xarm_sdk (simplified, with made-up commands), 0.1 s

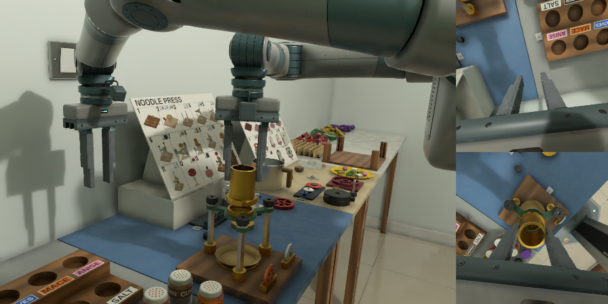R 467 97 225, 0 0 -100, -88 -47 0, 55. L 753 228 194, 0 0 -100, 12 99 0, 38. Base. Camera 151 808 449, 44 -87 -22, -89 -46 5
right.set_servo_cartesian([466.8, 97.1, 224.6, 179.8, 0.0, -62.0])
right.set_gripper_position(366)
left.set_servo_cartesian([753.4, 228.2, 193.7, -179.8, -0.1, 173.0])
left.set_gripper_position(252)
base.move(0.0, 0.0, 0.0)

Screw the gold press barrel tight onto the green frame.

right.set_servo_cartesian([466.6, 96.6, 221.7, 179.8, 0.0, -62.0])
right.set_gripper_position(231)
left.set_servo_cartesian([753.3, 228.0, 193.8, -179.8, -0.1, 173.0])
base.move(-0.1, 0.1, 0.0)
